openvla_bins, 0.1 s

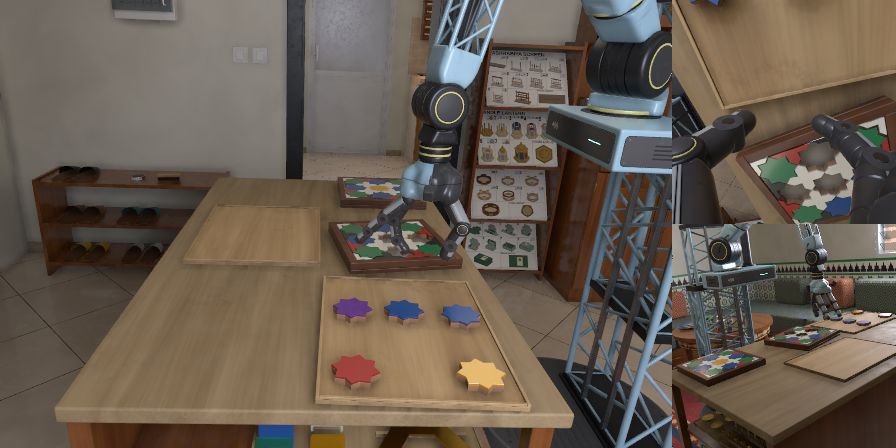R 176 46 1018, -4 94 35, -96 -13 25, 58, tips 0 -42 176, 30 125 157, 0 40 178, -30 122 159. Base. Camera 466, 4 -94 -34

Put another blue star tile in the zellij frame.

133 135 112 129 129 128 97 128 128 128 128 128 128 128 128 128 128 128 128 128 128 128
